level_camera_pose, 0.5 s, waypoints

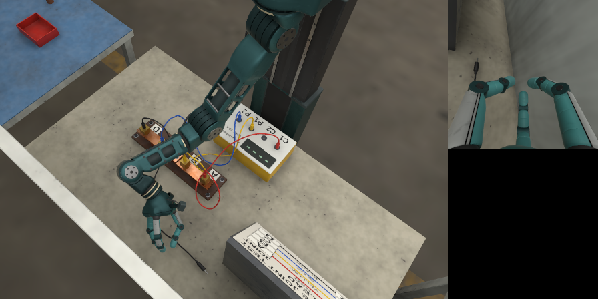R -137 1061 230, 14 49 -86, -92 -27 -30, 24, tips 0 -25 152, 15 9 152, -15 9 152. Base. Camera 1228, 3 89 46, 100 -4 0
R466765307514549414408473470024t500500500i500500500m500500500 B500500500

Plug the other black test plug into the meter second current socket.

R478769305519565426403523495024
